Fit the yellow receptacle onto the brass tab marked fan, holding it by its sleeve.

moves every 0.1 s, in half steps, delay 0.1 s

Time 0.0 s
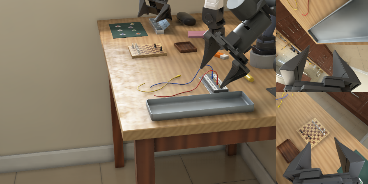C523 R504608687456569443412477541075 L542609529426567488557551436075

hold
L495496509505502496500
L487492524514508487500
L477482541521514479500
L468470555527518477500
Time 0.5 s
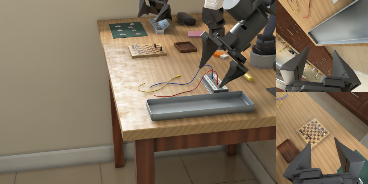C523 R504608687456569443412477541075 L541609532430571493558551437075

L461466567530520470500
L457470578533520462497
L454476590532522454500
L454482596530522451491
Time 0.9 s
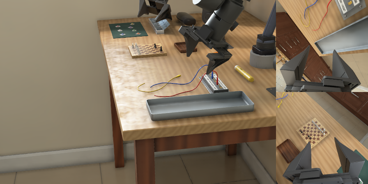C523 R504608687456569443412477541075 L534604544447583515561550439072

L459492601528520447500
L462504604526518446491
L467520608520518444500
L474532614515516442492
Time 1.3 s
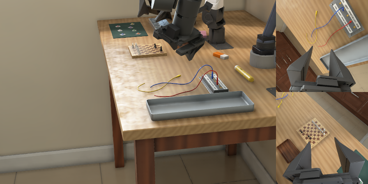C523 R504608687456569443412477541075 L525604562479591535568539438055

L482548619511516439500
L493562618507514439500
L504572604502512444500
L514572586498508453500
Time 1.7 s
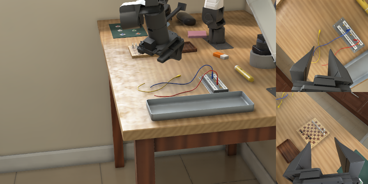C523 R504608687456569443412477541075 L522613583516590540572517433047

L518564562496506462500
L518554543498504472500
L514536525499502483500
L509518514499500489500
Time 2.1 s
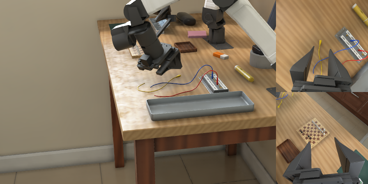C523 R504608687456569443412477541075 L524624593535586538571501430047

hold
hold
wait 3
L508516518506502495490
L514528526511504495472
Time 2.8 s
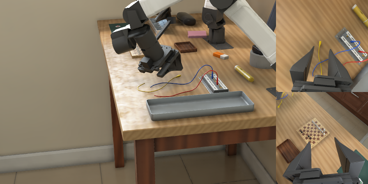C523 R504608687456569443412477541075 L525625593537585537571500430047

L517534527513504494500
L516532519512504492500
L510526513
L509520509505502496500
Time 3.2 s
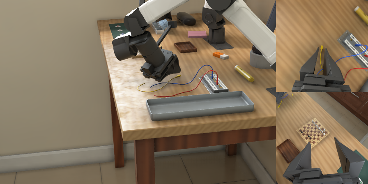C523 R504608687456569443412477541075 L526630597540582542570503429019

hold
hold
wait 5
L506502508504500500500
L507498510503500501500
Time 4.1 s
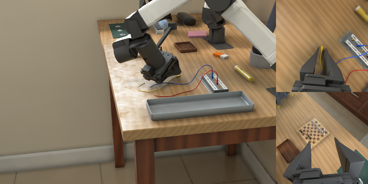C523 R504608687456569443412477541075 L527630597540581543570503429019

L509508509502500499500
L508518507501500497500
L504526503499500498500
L503530501497500499500
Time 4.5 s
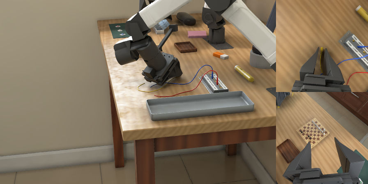C523 R504608687456569443412477541075 L528632598540581543570503429019

L504528500
hold
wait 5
L506524499496502497494
hold
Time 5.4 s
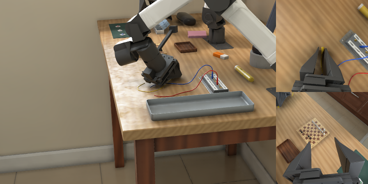C523 R504608687456569443412477541075 L527633598539581543570504429019

hold
hold
L506524499496500497496
hold
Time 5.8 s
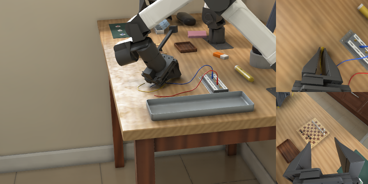C523 R504608687456569443412477541075 L527633598539581543570504429009

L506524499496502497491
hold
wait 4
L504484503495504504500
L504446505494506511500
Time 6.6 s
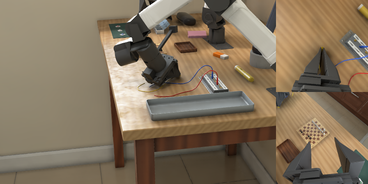C523 R504608687456569443412477541075 L527633598540581543570504429007

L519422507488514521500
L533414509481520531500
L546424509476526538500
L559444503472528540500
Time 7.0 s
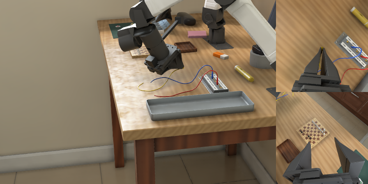C523 R504608687456569443412477541075 L530626598537585536566503425007

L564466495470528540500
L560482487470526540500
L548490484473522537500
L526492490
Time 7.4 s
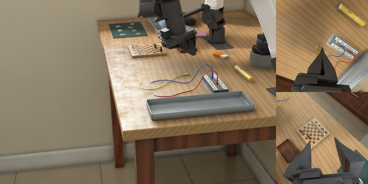C523 R504608687456569443412477541075 L542616599516598513548504412000

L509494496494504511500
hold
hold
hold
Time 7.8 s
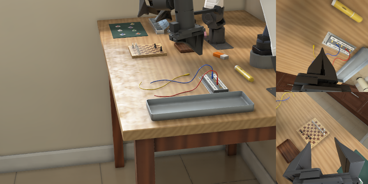C523 R504608687456569443412477541075 L545616598507600505542501409000

L500500500500500500500
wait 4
L490502502503500492500
L478504506505500482510
L460506510512500474507
L444508508518498472527
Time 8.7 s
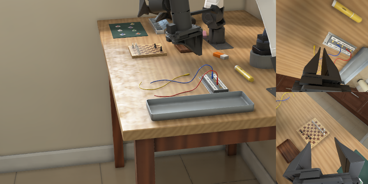C523 R504608687456569443412477541075 L543616598514599507542500409010

L435518504522496467500
L440528499525496464533
L461536492520496462500
L482536486513496465500
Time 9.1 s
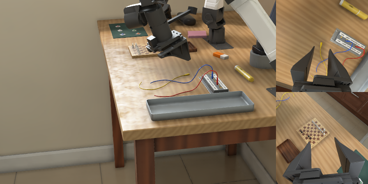C523 R504608687456569443412477541075 L532620599533592521544505410045

L502532486505496473500
L510528489501496479500
L509518491500498487500
L508512494
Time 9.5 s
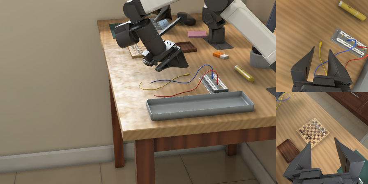C523 R504608687456569443412477541075 L531625597545586525546501411045

hold
hold
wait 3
L515520508504500489491
L522530518507500488474
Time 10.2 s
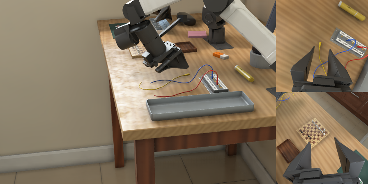C523 R504608687456569443412477541075 L532625597546586524546501411045

L520536515510498489500
L514532511509500491500
L511524510507500492500
L509518509
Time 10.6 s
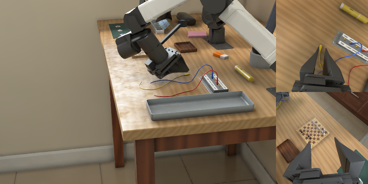C523 R504608687456569443412477541075 L534630599549582529548502412019

hold
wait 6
L507504510502500499500
L509502514503500501500
L510512511502500499500
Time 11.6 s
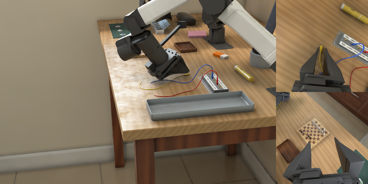C523 R504608687456569443412477541075 L534631600550581530548503412019

L508520507500500496500
L504526503499500498500
L501532502
L501528502497500499500
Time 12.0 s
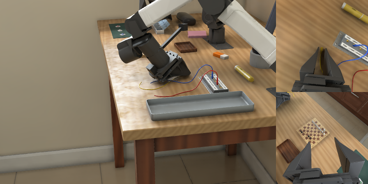C523 R504608687456569443412477541075 L535633600551581530548502412019

hold
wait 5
L503526501497500499494
hold
hold
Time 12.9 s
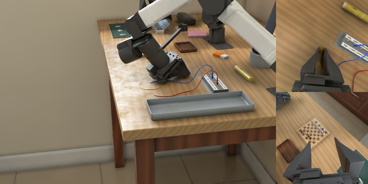C523 R504608687456569443412477541075 L535633601550581530548503412013

L504526498497502499500
L502526499497502499496
hold
L502526499497502499491
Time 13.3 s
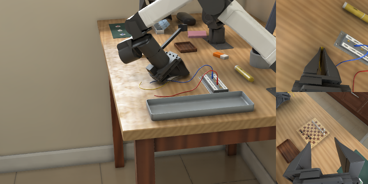C523 R504608687456569443412477541075 L535633601550581530548503412009

hold
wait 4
L495484504498504510500
L493446510497506521500
L500426513493512536500
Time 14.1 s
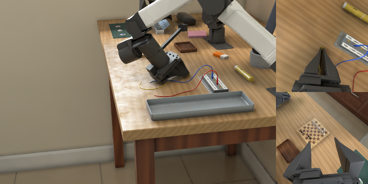C523 R504608687456569443412477541075 L535633601550581530548503412007

L512420512488518545500
L531428505482520551500
L547442496477522550500
L553460486473520550500
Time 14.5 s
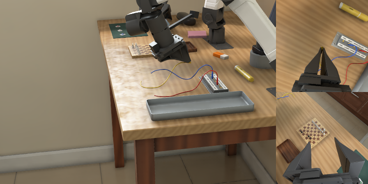C523 R504608687456569443412477541075 L537621603532593519537506407007

L551474481473518550500
L547484474474516552500
L542488472477514555500
L538490467481512558500
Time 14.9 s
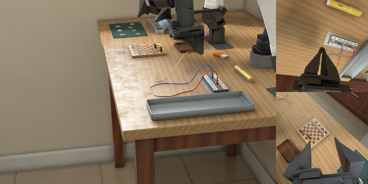C523 R504608687456569443412477541075 L547615599502600499524499403007

L532494465486512560500
L527502463490510560500
L522508463494508558500
L515512466499506554500
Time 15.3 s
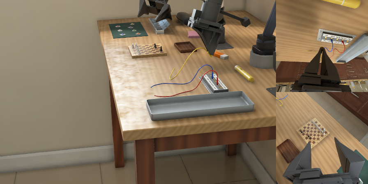C523 R504608687456569443412477541075 L553615593465593490517496402007

L510514473501506546500
L505514482504504536500
L503510488504502527500
L500506496
